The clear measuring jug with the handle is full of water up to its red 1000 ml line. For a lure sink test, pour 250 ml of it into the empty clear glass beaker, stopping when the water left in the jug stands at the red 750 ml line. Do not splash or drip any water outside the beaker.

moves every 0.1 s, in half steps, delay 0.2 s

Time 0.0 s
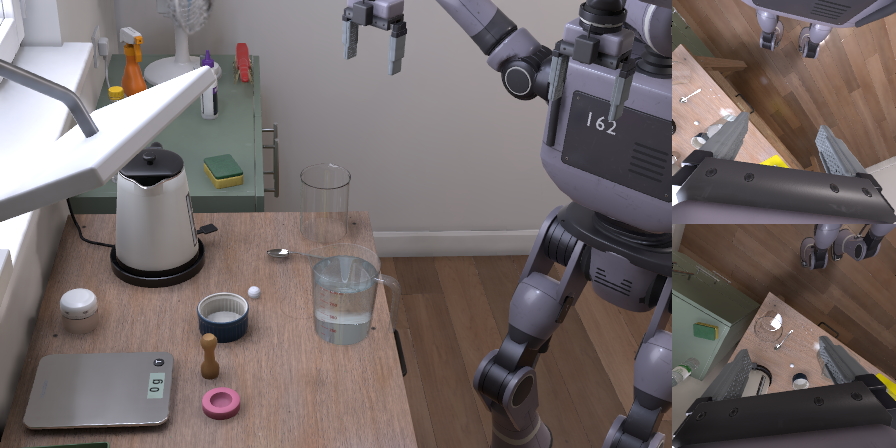C532 R524669657501600500576500435094e554639719 L605655588501600501576500435094e674616576

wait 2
R501504496496500499500
R502510492491502496500e500506508
R501516486483506492500e501510513
R503520478478508491500e500516516
R505524470472510487500e499522520
R507526463465512483500e498526524
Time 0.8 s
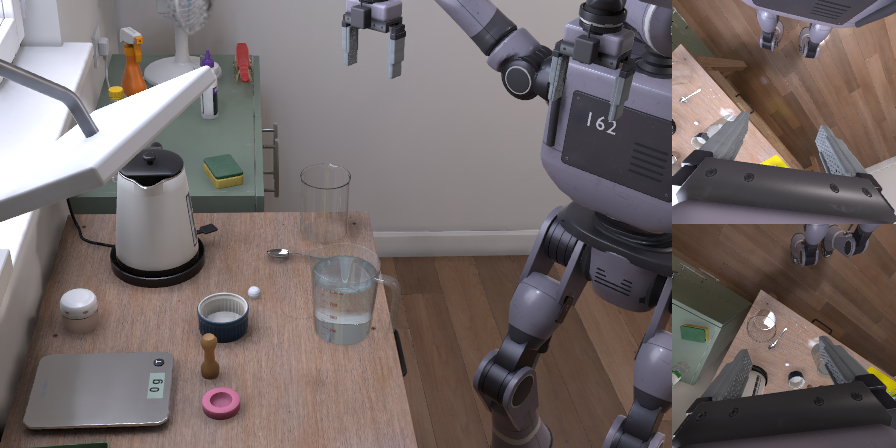C532 R525672655504600492574491433094e554640720 L605655588501600501576500435094e674616576

R510526457460514478500e497532528
R512524447455518475500e497538530
R512518441452522470500e495542528
R514512433449526465500e494550527
R513502429446528458500e492556525
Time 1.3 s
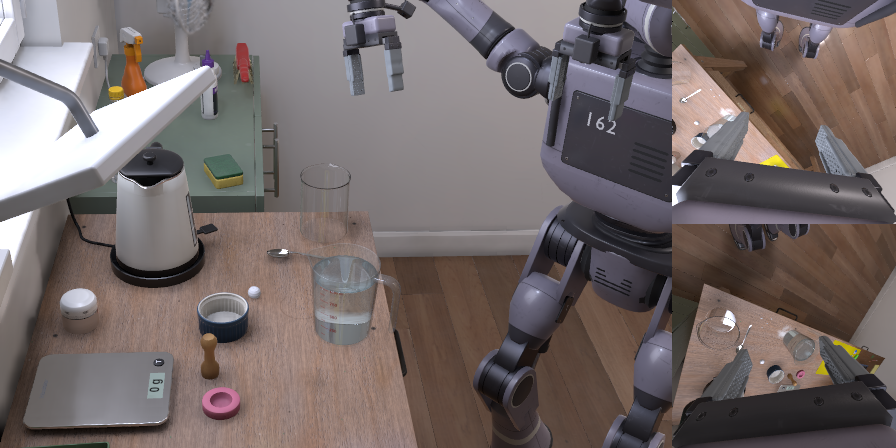C532 R527678644518588456560455434094e553648727 L605655588501600501576500435094e674616576

R509494426446530452500e491558520
R505486425445534446500e490562516
R501482428448536442500e488564509
R494480431451536437500
R487484433456536432500
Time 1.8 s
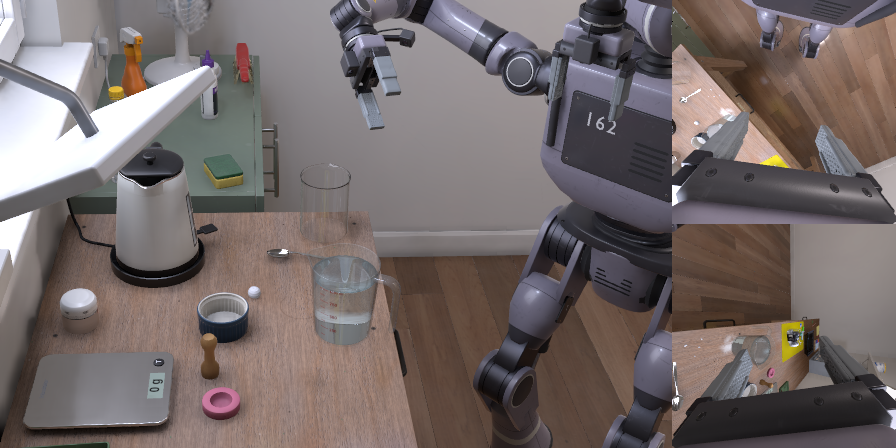C532 R530678625528545415513411456094e551662732 L605655588501600501576500435094e674616576

R482494436464536428500
R481506440472536426500
R483518441479534425500
R487534441487530425500e476556470 Le500500500
R494548445496526429500e477542466
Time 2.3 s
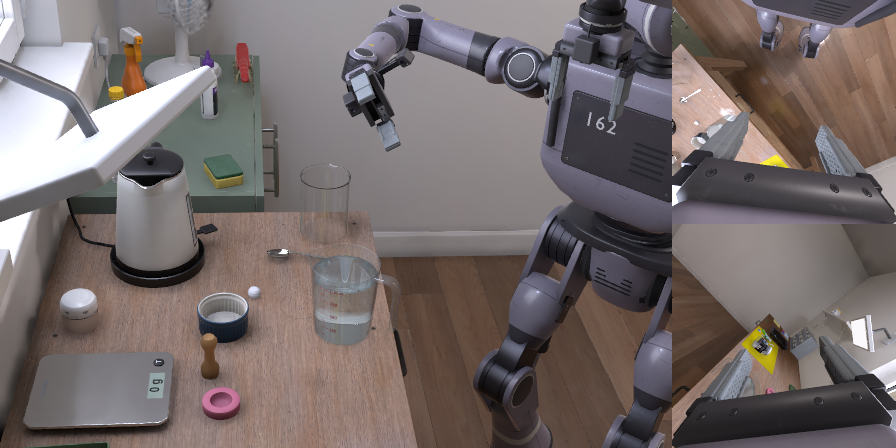C532 R526677606506499400440420497094e546681729 L605655588500600501576500435094e674616576

R507558446502524431500
R520572451509520436500
R529578457515518444500
R533576465520514451500
R539576472523512456500
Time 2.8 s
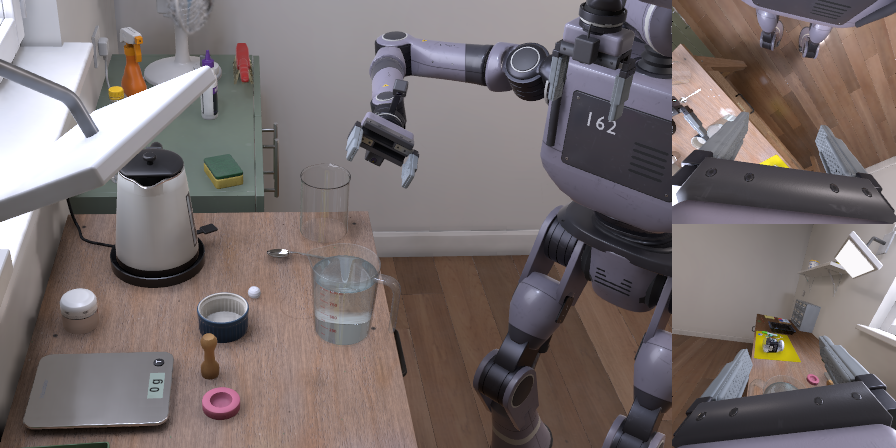C532 R527691594487503401408463512094e541689721 L605655588501600501576500435094e674616576

R540568481520510466500
R540560487521508472500
R535554492520506478500
R530544497516504483500e492500480
R523530499511502488500
